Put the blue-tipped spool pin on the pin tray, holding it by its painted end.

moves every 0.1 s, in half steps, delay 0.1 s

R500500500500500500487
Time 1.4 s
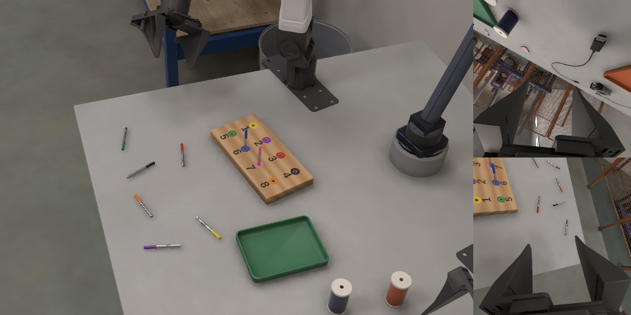C545 R476687501479563425418447479075 L566688353422563494535535413075

R518502487500500491500
R548506466501498476479
R580508442503496459500
R609510420506494447487
R623506410510494440500
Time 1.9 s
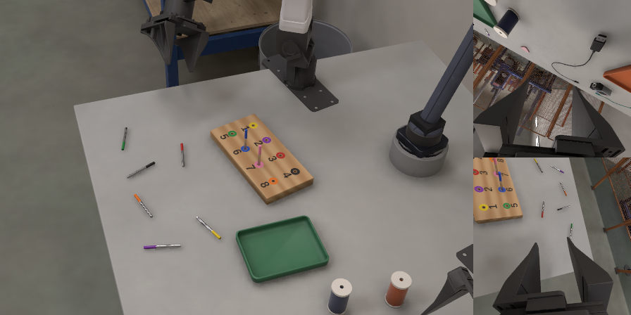C545 R483688494487564425414455476037 L566688353422563494535535413075

R625506411516498436493
R615514408520502438500
R602526403525506445500
R583534410526508453500
R558540424525512463500
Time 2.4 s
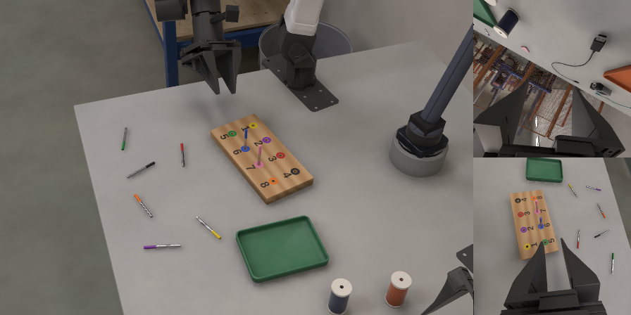C545 R505689475515570430408485465030 L566688353422563494535535413075

R527536446521516475500
R504528470
R491518487512516495500
hold
R491510500
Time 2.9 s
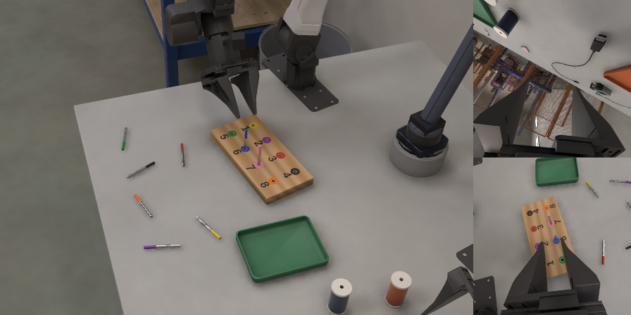C545 R510692468521573435405499469030 L566688353422563494535535413075

R496520496504502500500
R501534489504498496500
R504548484506498492500
R505556480510498489500
R504552482509500491500
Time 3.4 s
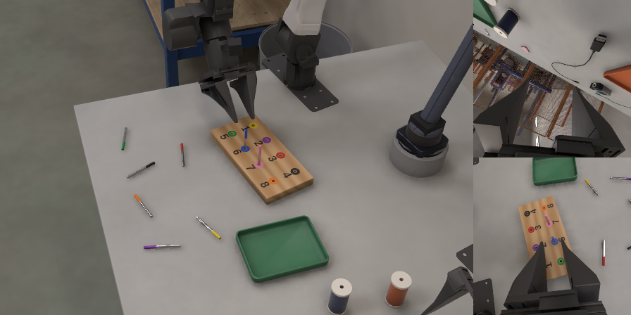C545 R510696467524573436405503468030 L566688353422563494535535413075

R499540484
R495530488
hold
hold
hold
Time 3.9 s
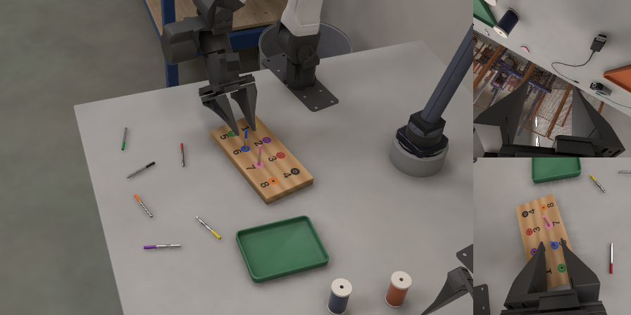C545 R510699464525573436405504468030 L566688353422563494535535413075

R501518503504502500470
hold
hold
hold
hold
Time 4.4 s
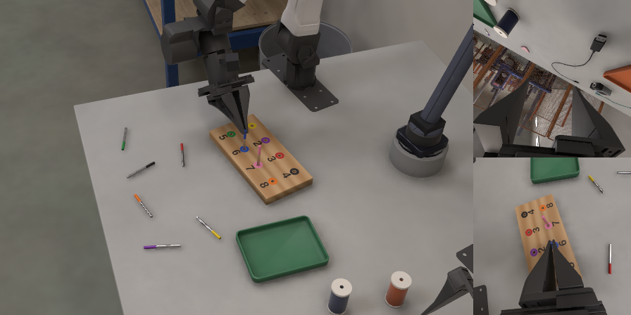C545 R510699464525573436405504468004 L566688353422563494535535413075

R500504500
R495484497502500501500
R495468497
R495454497
R496442498499500502500
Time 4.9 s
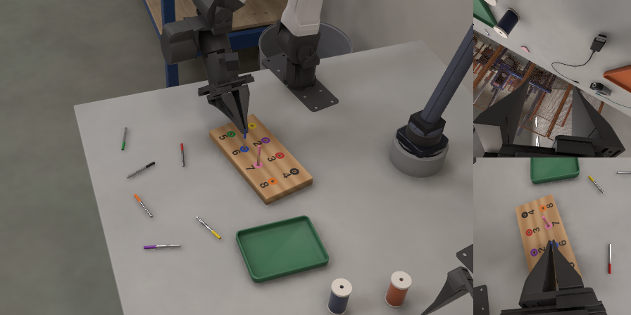C545 R509697464525573436405505468004 L566688353422563494535535413075

R498434499
R502440501
hold
R506470501
R506482501
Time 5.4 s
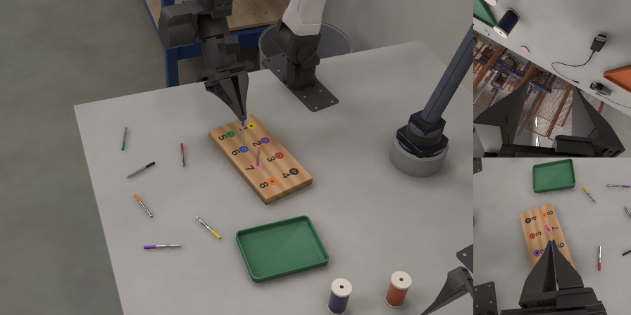C545 R509690464524573436405503468004 L566688353422563494535535413075

hold
R499490497499498511500
R496498494495492524500
R497502487492484538500
R500502482491478549500
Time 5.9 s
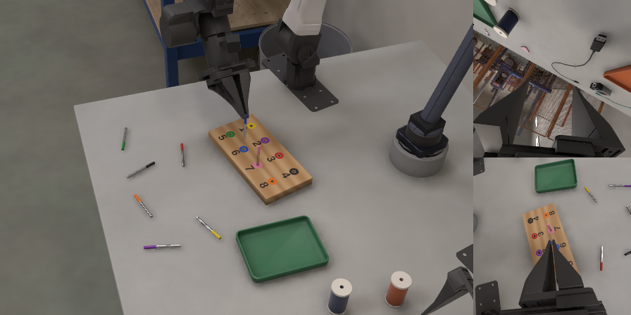C545 R509689463523573435406500467004 L566688353422563494535535413075

R503504477490474555500
R503502472490474560500
R498502468489474562500
R496504467491474563500
R496506464493476564500
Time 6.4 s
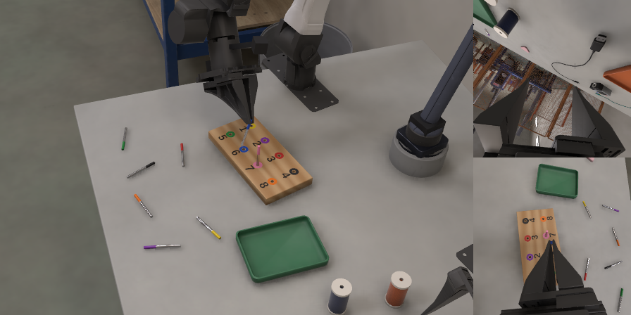C545 R512688458513573433416473454004 L566688353422563494535535413075

R497504465495476564500
R499504462496476565500
R498502459498476566500
R495500453499478564500
R491498446501478565500
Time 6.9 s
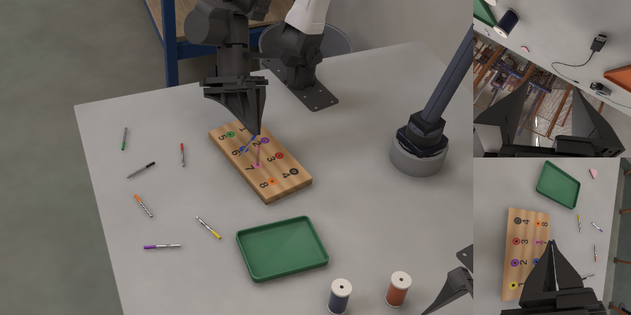C545 R515688451501574433437448443004 L566688353422563494535535413075

R487494440501480565500
R484490434502480568500
R482488428502480568500
R482486424503480566500
R484486425504480567500
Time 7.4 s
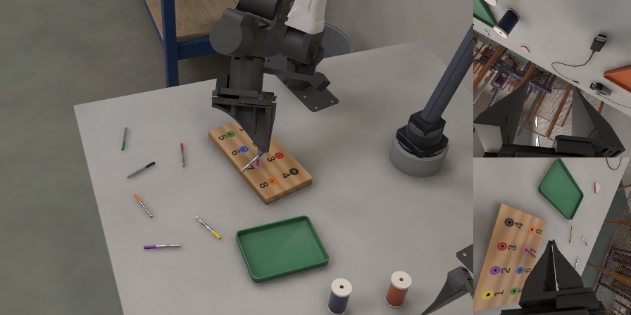C545 R518690442489575434465435432004 L566688353422563494535535413075

R487490427506480564500
R488494429509480563500
R488496434512482562500
R489502441517480560500
R492510449522478558500
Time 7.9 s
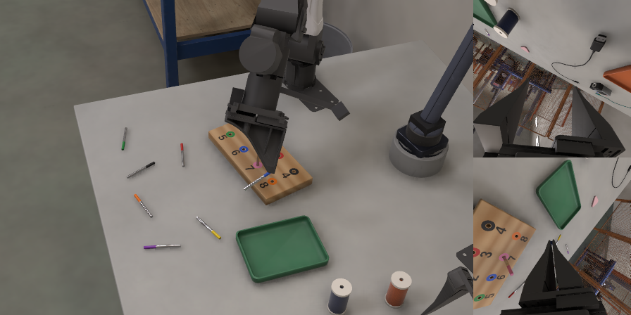C545 R522692432476575438495435424004 L566688353422563494535535413075

R496516455528478556500
R500522460531476554500
R503524463536476554500
R502524465538476553500
R498524468541474552500
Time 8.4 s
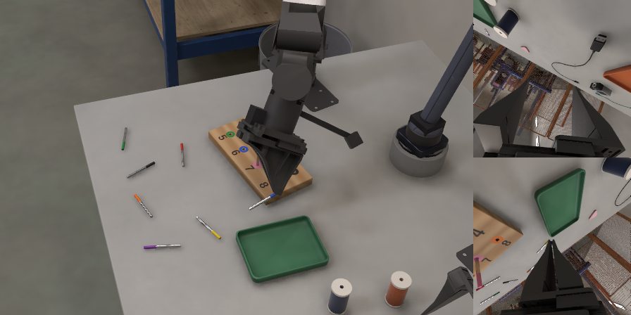C545 R525695422465575444523449417004 L566688353422563494535535413075

R496526469541474552500
R496526473542474550500
R498528477545474549500
R501526480547472546500
R500524482547472544500
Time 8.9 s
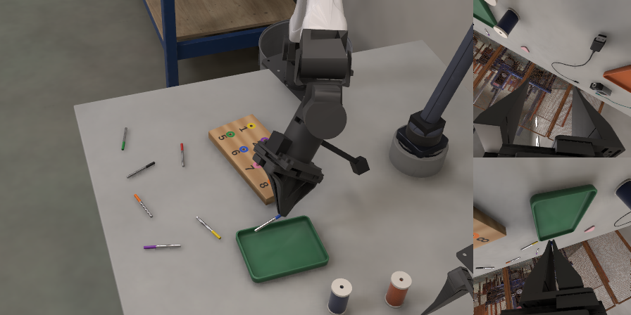C545 R527699414454575453546474415004 L566688353422563494535535413075

R497522487545474540500
R496520496542478537500
R496518504535482529500
hold
hold
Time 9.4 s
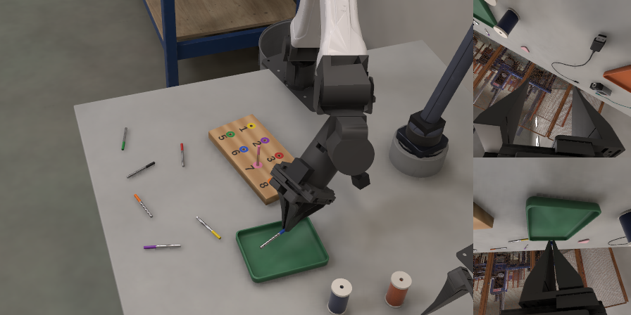C545 R528702411448575460558497419004 L566688353422563494535535413075

R493504510514496512500
hold
hold
R505506498499498502500
R521510493486500493500
R531520491478500487500
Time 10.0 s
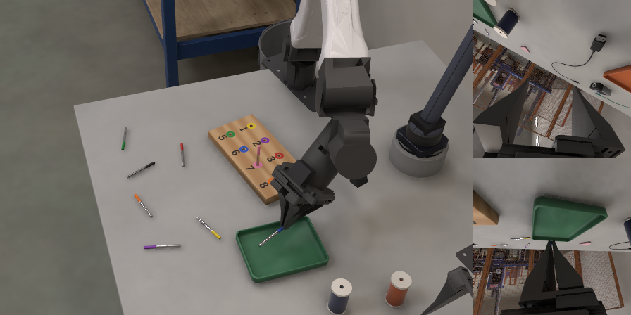C545 R527702412446575462559501419004 L566688353422563494535535413075

R534534490472500484500
R533526487472500484500
R529502474471500486500
hold
hold
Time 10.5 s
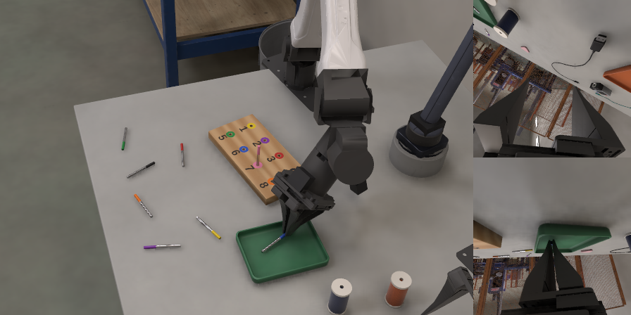C545 R529709413448575458558494419004 L566688353422563494535535413075

hold
hold
R516490490488498492511
R516490490490498493500
hold
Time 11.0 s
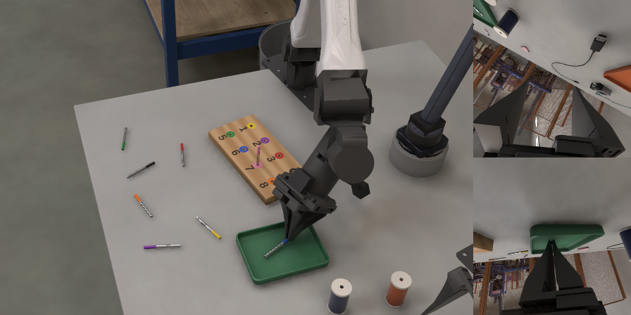C545 R530709411450574455558490419014 L566688353422563494535535413075

R515488492
hold
R509472496493500496500
R500450500497502501500
R499422506
R504390515497502501530
R505364525493504501500
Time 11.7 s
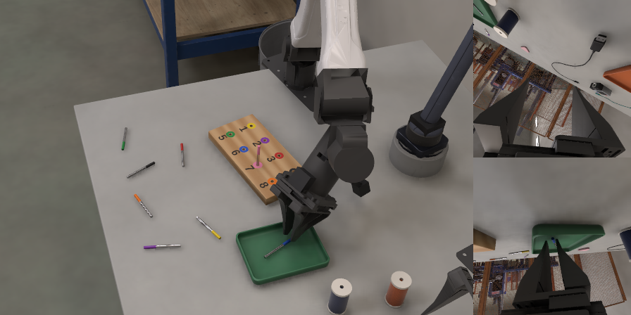C545 R530706412450575457558492419015 L566688353422563494535535413075

R508354542492506503540
R509380567498506504540
R507424593508506506540
R504462591513504506524
R498488575
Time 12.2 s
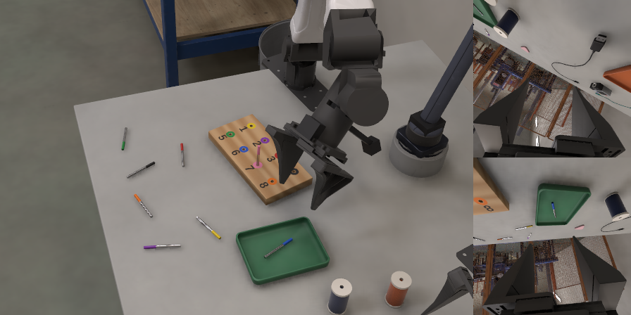C545 R532686419450573453557488419075 L566688353422563494535535413075

R496506556513504504500
hold
hold
hold
hold
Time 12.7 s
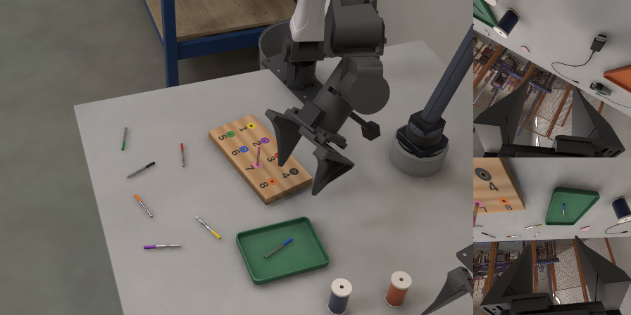C545 R532687424449574457557492418075 L566688353422563494535535413075

hold
hold
hold
hold
hold
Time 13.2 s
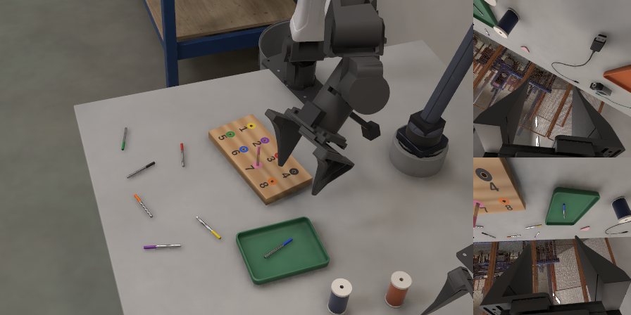C545 R532687424449574457557492418075 L566688353422563494535535413075

hold
hold
hold
hold
hold
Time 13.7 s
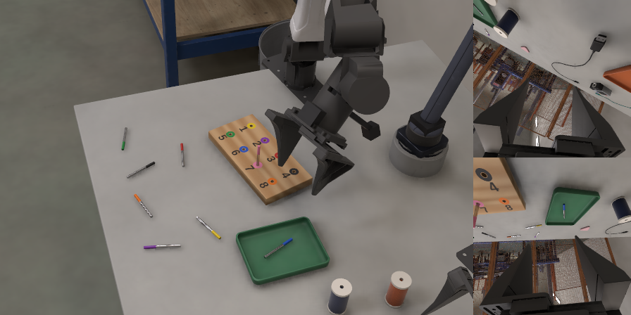C545 R532687424449574457557492418075 L566688353422563494535535413075

done
